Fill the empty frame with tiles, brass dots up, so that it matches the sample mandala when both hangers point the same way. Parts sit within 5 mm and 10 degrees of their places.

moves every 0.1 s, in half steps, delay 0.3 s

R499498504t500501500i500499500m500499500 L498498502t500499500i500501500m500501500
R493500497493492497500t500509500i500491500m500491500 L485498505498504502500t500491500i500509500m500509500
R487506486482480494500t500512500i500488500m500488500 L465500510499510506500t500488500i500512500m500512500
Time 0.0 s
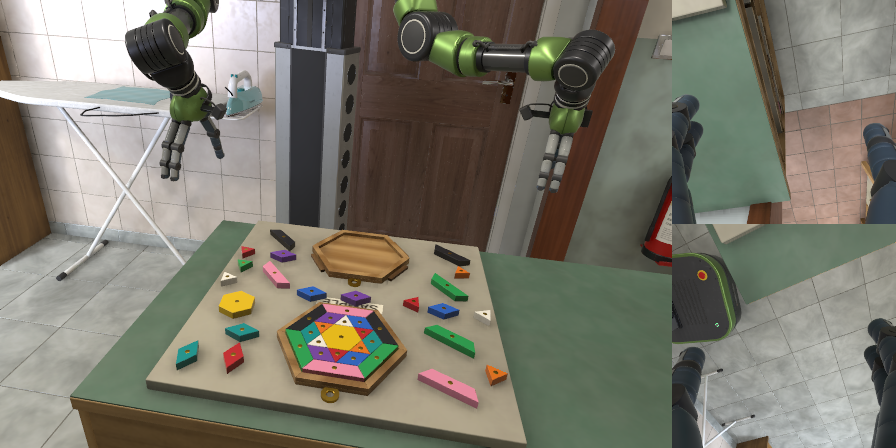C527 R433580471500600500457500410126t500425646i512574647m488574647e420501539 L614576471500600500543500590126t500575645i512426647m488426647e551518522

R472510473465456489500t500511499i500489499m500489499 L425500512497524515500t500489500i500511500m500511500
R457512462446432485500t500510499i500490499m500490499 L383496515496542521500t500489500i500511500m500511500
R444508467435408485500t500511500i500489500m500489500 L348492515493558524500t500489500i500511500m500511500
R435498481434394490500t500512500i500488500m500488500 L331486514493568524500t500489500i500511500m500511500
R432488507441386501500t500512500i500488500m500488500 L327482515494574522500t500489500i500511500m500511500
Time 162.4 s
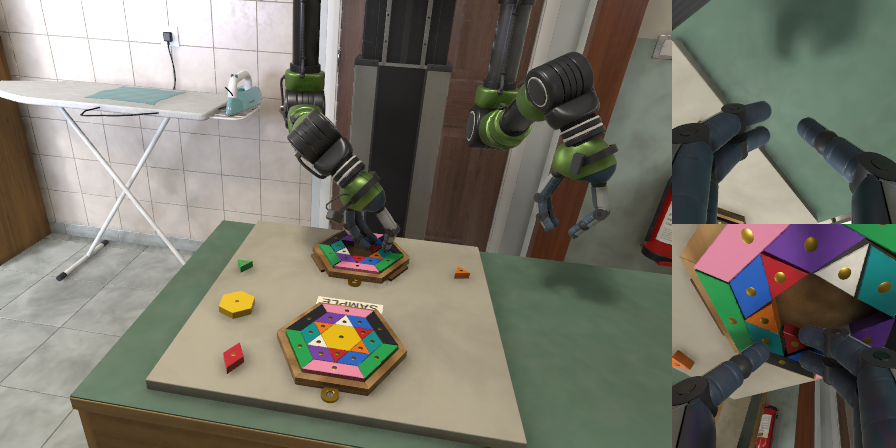C527 R526606444535593513427518566024t500480646i512521646m488520646e484564534 L602583424500600500572501431021t500520645i512481647m488482647e594565513

R498488502i500499500
R498482500
R500476500500498500500
R514478497494488501500
R529482492486472503500
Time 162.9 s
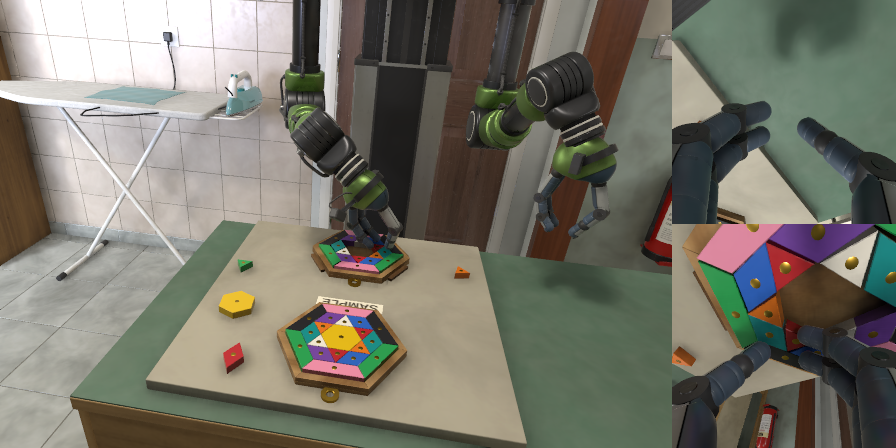C527 R527605444535593513427518566022t500480646i512519646m488519646e484564534 L602583424500600500572501431021t500520645i512481647m488482647e594565513

R556488484477446507500
R578490475470424513500
R596490469467410515500
R603494465467402517500
R603500467471400519500
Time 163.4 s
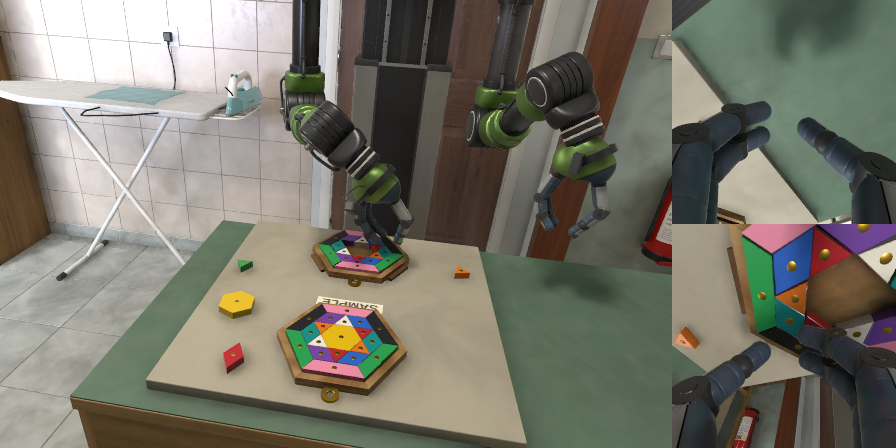C527 R534602442528595511413520545022t500480646i512519646m488519646e485565527 L602582424500600500572500431021t500520645i512481647m488482647e594565513

R603504467473398518500
R600508470480402519500
R592510472483408518500
R573508478489428517500
R552506485492448512500
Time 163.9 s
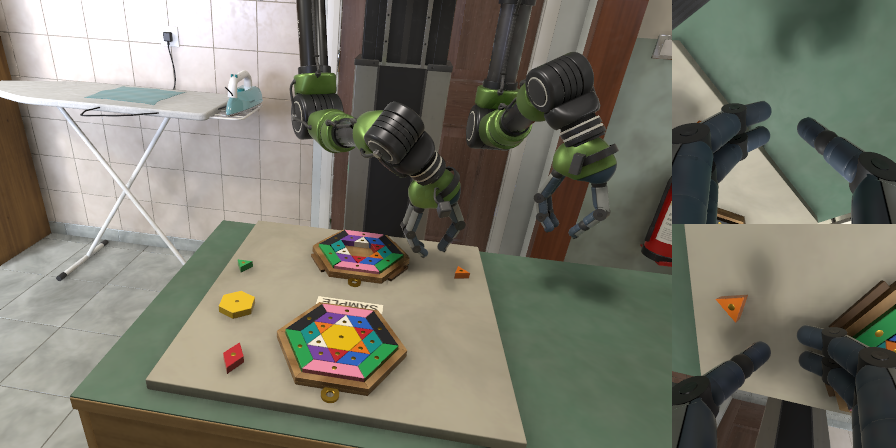C527 R555603434509600504404510474021t500480646i512519646m488519646e496561505 L602583424500600500572500431021t500520645i512481647m488482647e594565513

R527504492495470507500
hold
hold
R498498502
hold
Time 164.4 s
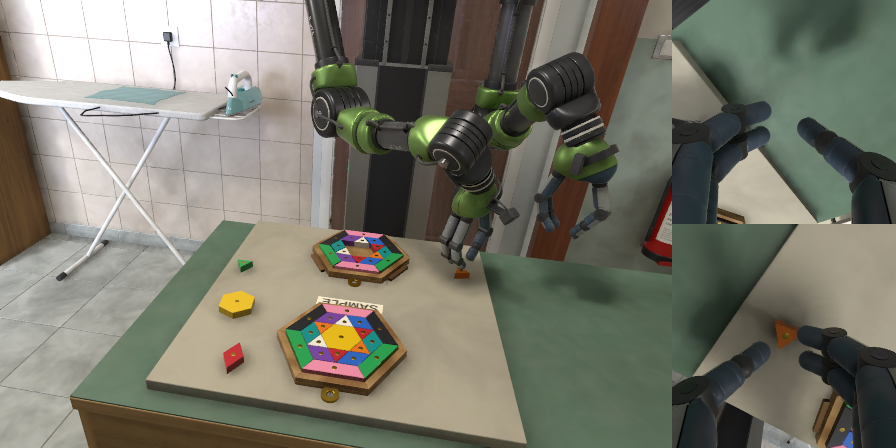C527 R565604431500600500420500441021t500480646i512519646m488519646e506556494 L602583424500600500572501431021t500520645i512481647m488482647e594565514

hold
R498516502
R498530502502500498500
R497538503
R498530500
R498518502
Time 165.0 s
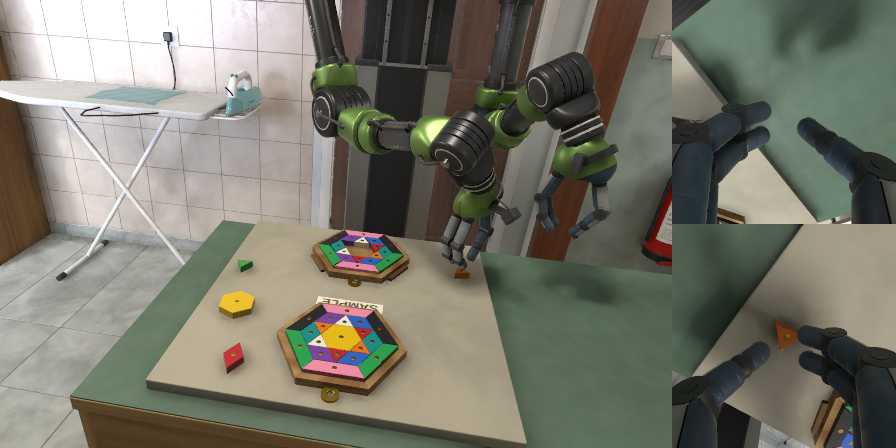C527 R565605431500600500420500440021t500480646i512519646m488519646e506556494 L602583424500600500572501431021t500520645i512481647m488482647e594565514

R498508502
R498502502
hold
hold
Rt500505500i500495500m500496500
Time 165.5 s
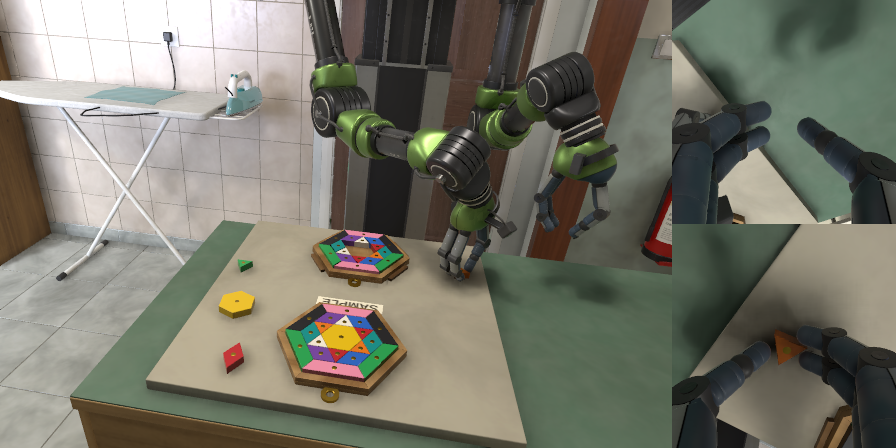C527 R565610431501600501420501440021t500480646i512519646m488519646e505556494 L602583424500600500572501431021t500520645i512481647m488482647e594565514

hold
Rt500506500i500495500m500496500
Rt500506500i500495500m500496500
Rt500506500i500495500m500496500
Rt500500499i500499500m500496500
Rm500495500
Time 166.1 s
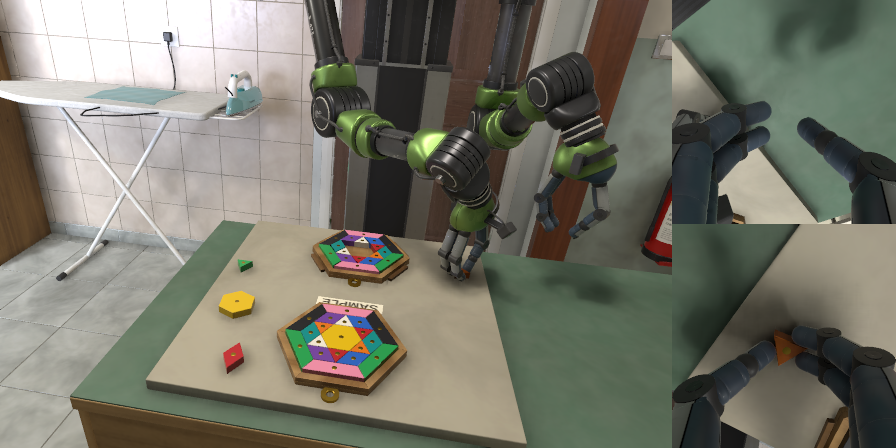C527 R565610431501600500420501440012t500486646i512514647m488515646e505556494 L602583424500600500572501431021t500520645i512481647m488482647e594565514

Ri500500499m500494500
Rt500501500m500494500
Rt500501500i500501500m500493499
Ri500499500m500497499
Rt500504498i500497499m500495497
